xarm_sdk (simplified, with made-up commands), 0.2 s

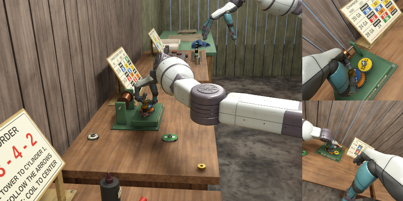R 618 -461 1232, 0 0 -100, 100 0 0, 119, tips 21 -14 152, 30 130 154, 6 130 155. L 941 -236 929, 1 0 -100, -99 13 -1, 13, tips 24 -33 133, 26 -78 135, 9 -55 92. Camera 427 1154 1483, 31 -89 -34, -95 -32 -4
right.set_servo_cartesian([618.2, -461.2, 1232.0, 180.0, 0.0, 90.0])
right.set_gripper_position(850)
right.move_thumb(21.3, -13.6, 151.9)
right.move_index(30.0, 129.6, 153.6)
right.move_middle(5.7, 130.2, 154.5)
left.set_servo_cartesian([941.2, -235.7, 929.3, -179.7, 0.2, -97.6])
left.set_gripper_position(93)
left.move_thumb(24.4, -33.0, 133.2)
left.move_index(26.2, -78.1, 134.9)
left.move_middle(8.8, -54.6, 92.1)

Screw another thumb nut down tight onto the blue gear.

right.set_servo_cartesian([618.0, -461.5, 1232.0, 180.0, 0.0, 90.0])
left.set_servo_cartesian([942.3, -235.7, 929.3, -179.7, 0.1, -107.1])
left.set_gripper_position(0)
left.move_thumb(25.8, -49.8, 126.7)
left.move_index(29.1, -63.4, 127.3)
left.move_middle(8.8, -53.6, 89.0)
